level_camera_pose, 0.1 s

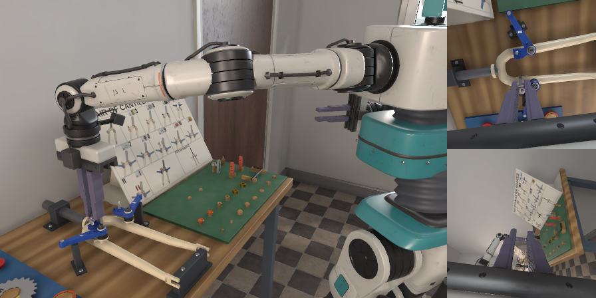R 338 315 1124, -97 0 -23, 0 100 0, 22. L -281 407 640, 0 100 0, 87 0 -49, 13. Base. Camera 513, 0 37 93, 100 -1 0
R584579531403500477500600500022 L430602410500600500587500451013 B500500500

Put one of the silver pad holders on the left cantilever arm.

L430603410500600500587500451000
